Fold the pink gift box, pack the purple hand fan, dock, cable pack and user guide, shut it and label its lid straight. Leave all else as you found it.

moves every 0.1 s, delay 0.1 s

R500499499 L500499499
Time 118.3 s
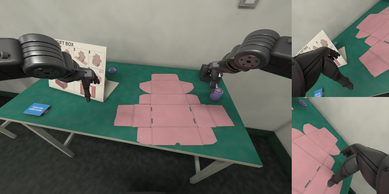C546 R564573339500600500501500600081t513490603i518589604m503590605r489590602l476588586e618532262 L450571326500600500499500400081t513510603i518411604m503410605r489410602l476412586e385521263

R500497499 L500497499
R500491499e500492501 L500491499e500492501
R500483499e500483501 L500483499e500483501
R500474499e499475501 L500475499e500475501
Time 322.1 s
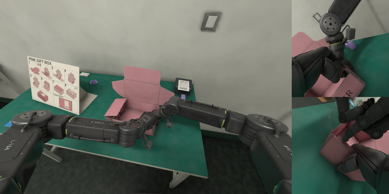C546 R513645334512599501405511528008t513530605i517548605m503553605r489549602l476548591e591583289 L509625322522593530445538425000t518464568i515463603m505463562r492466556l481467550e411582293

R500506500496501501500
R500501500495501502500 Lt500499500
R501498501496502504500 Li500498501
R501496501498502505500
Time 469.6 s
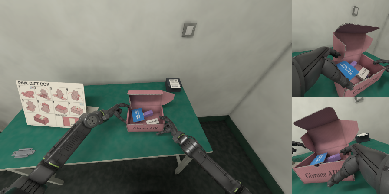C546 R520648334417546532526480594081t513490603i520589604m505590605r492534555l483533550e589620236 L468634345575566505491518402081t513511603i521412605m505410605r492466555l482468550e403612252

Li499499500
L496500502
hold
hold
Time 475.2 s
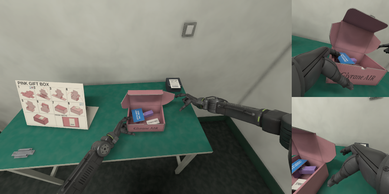C546 R548633365425566504491483598081t513490603i520589604m505590605r492534555l483533550e606571281 L479649333583546532526519405081t513511603i520411604m510409604r492466555l482468550e421625229

R483502465 Lm496502501
R490504456
R489507454 Lm493503501
R483508460
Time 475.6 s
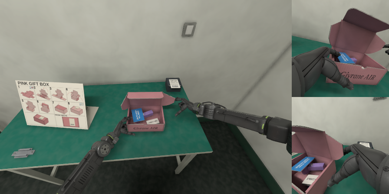C546 R542635352425566505492483598081t513490603i520590604m505590605r492534555l483533550e611574272 L479649333583546532525519405081t513511603i520411604m510409604r492467555l482468550e420625229

R477507467i500498501 Lm492504501r499500500
R471502477 Lm493504502
R468498485i500496502 Lm493504502r499499501
R465493494 Lm492505502
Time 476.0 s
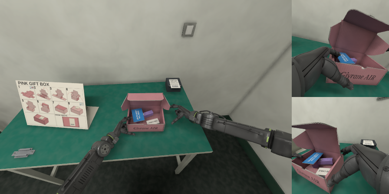C546 R534636343425566505492483598081t513490603i519591604m505590605r492534555l483533550e613580267 L479649334583546532525520405081t513511603i520411604m509409605r491467555l482468550e420625230

R464491501i501496502 Lr500499501
R467491508 Lm491505501
R472493511i502499501 Lm491506501
R481495509 Lm491506501
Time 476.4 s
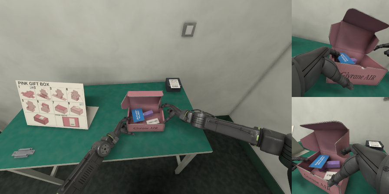C546 R522633345425566505491483598081t513490603i519587605m505590605r492534555l483533550e608583272 L479649334583546532525520405081t513511603i520411604m508409605r491466556l482468550e420625230

R492497504i502500500 Lm490506501
R512500497
R531503491i502503499 Lm489506501
R545504497i501504499
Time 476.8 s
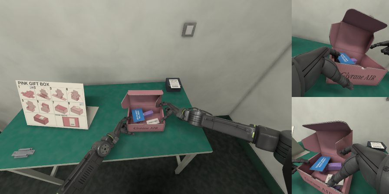C546 R525633345425566505491482598081t513490603i521585606m505590605r492534555l483533550e609582272 L479649334583546532525520405081t513511603i520411604m507410605r491466556l482468550e420625230

R548504506i500505498 Lm489506501r501500500
R535502510
Ri499501500 Lr500501500
R504500502 Lr500501500
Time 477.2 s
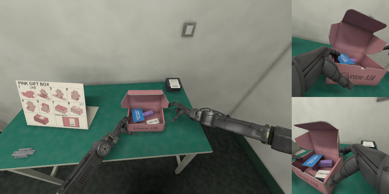C546 R538634347425566505491482598081t513490603i521590604m505590605r492534555l483533550e613576270 L479648334583546532525521405081t513511603i520411604m506410605r492466556l482468550e420625230

R500499500 Lm490507501
hold
Lm489507501
hold
Lr499500500
hold
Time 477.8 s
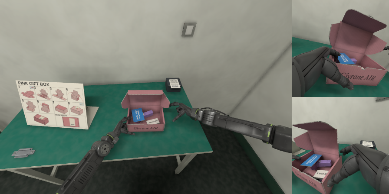C546 R538634347425566505491482598081t513490603i520589604m505590605r492534555l483533550e613576270 L479648334583546532525521405081t513511603i520411604m505410605r491466555l482468550e420625230

hold
Lr500500499
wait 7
Lr499500500
hold
hold
Lr500500501
hold
hold
hold
hold
Lr501500500
hold
hold
hold
hold
Lm490507501
hold
Lr499500501
hold
Rt500501500i500496501m500498500 L499505498t499494501i500504501m493507500
Rt500507501i500490501m500492500 L492491497t499491501i500510501m498509500
Rt500511501i500488501m500488500 L483474494496499499500t500491501m500513500r500500499
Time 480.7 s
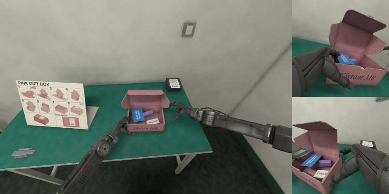C546 R538634347425566505491483598081t513490604i520587605m505589605r492534555l483533550e613576270 L479648334583546532525521405081t513508604i520413605m505411605r492466556l482468550e420625229

Rt500508501i500495500m500489500 L467467493t500494500r500500499
Rt500506500i500496500m500495500 L453471494499500499500t500495500i500504500
Rt500503500i500499500m500499500 L449477505502506503500t500491500i500504500m501503500e436467517
R499499500t500515500i499492500m500494499r500500499l500500499 L452479520505512507500t500498500i500501500m500501500e426453541
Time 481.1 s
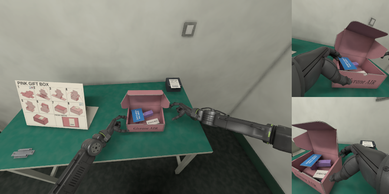C546 R538634346425566505491483598065t513500605i520578605m505578605r492534555l483533550e613576269 L467639332583547531525518405064t513499604i520422605m505423605r492466555l482468550e409620227

R508494510504496499500t501527498i499486500m500487499r500500497l500500498 L460479537507518512500i500501500e443456558
R520486522509490498500t500499500i500500499m500499500r500500501l500500501 L468478548508522515500e474470563
R526479533513485496500i501505500 L480476553510525516500e502486565
R524476537516482495500r500500502e485484525 L490474553512526516500
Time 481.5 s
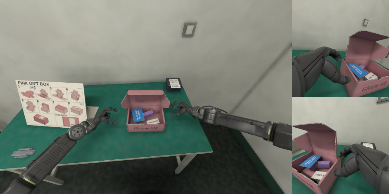C546 R543631351426567504484476596044t513514605i519570605m505571605r492534554l482533549e613571273 L455632344580557517500528404061t513497604i520424605m505424605r492466555l482468550e397608247

R512477538517480494500i500503500m500503500 L499476552514526516500
R497480538519479494500 L505477550516526515500
R483482538519478494500m500501500 L516480547518526512500
R475485537519479495500 L525481544520525510500
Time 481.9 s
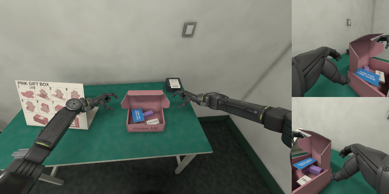C546 R546624364430571501459459582061t513503605i520576605m505576605r492534556l482533550e602570285 L454625363572569503464541416061t513498604i520424605m505424605r492466555l482468550e407603272

R470489526514485496500 L533486531516518507500
R468494512508492498500 L535492515
R469496500 L532497501
R471497495 L528498495
